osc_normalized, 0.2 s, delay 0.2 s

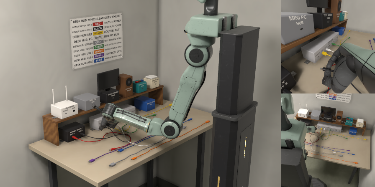R 669 24 837, 55 2 -84, 9 -99 4, 0, tips 23 41 129, 25 66 132, 8 54 75, -13 52 67. Base. Camera -765 1601 1760, 56 -76 -32, -80 -59 0

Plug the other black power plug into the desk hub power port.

[0.079, -0.139, -0.066, 0.001, 0.006, -0.177, 1.00, 0.000, 0.000, 0.000, 0.000, 0.000, 0.000, 0.000, 0.000, 0.000, 0.000, 0.000, 0.000, 0.000, 0.000, 0.000]
